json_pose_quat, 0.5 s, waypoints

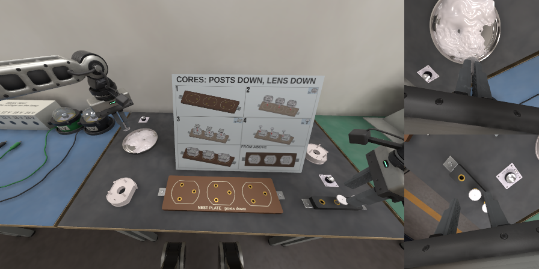R 248 -367 885, 0 5 -100, 84 -54 -3, 40. L 496 290 882, 0 -1 -100, -69 73 -1, 5. Base. Head 0 46. Camera 121 0 1216, 70 0 -72, 0 -100 0
{"right": {"position": [0.248, -0.367, 0.885], "rotation": [0.022, -0.877, -0.481, -0.014], "gripper": 0.040}, "left": {"position": [0.496, 0.290, 0.882], "rotation": [0.003, 0.369, -0.929, 0.006], "gripper": 0.005}, "base": [0.000, 0.000, 0.000], "head": [0.001, 0.799]}

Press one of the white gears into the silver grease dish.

{"right": {"position": [0.247, -0.375, 0.876], "rotation": [-0.001, -0.873, -0.488, -0.001]}, "left": {"position": [0.497, 0.290, 0.867], "rotation": [0.000, 0.367, -0.930, 0.001], "gripper": 0.000}}
